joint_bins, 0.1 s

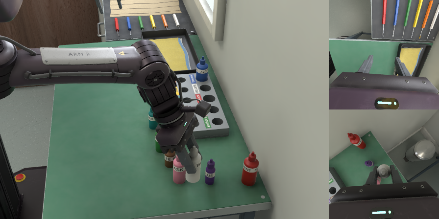R joints 51 71 -64 91 -58 -29 129, 535 -456 917, 37 -21 -91, -50 -87 0, 33. L joints 98 86 -115 128 -66 -17 38, 373 331 951, 21 -1 -98, 98 0 21, 60. Torso joints 803. Base. Camera 383 -1126 1610, 10 78 -62, 99 -13 -1

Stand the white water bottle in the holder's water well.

132 127 131 129 121 129 126 68 128 128 128 128 128 128 128 139 128 128 128 128
